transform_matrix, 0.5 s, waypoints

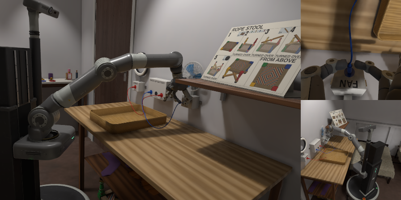R 787 248 161, 28 20 -94, -62 78 -2, 16, tips 0 -21 158, 30 124 158, 0 18 160, -30 123 159. Base. Camera 569 -978 439, 2 98 -22, 100 0 8
matrix: -0.734 -0.620 0.277 0.787 -0.588 0.784 0.199 0.248 -0.341 -0.017 -0.940 0.161; gripper: 0.016; thumb: 0.000 -0.021 0.158; index: 0.030 0.124 0.158; middle: 0.000 0.018 0.160; ring: -0.030 0.123 0.159
base: 0.000 0.000 0.000

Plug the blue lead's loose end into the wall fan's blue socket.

matrix: -0.734 -0.620 0.277 0.787 -0.587 0.784 0.199 0.248 -0.341 -0.017 -0.940 0.161; gripper: 0.005; thumb: 0.000 -0.015 0.158; index: 0.030 0.124 0.157; middle: 0.000 0.012 0.160; ring: -0.030 0.125 0.157
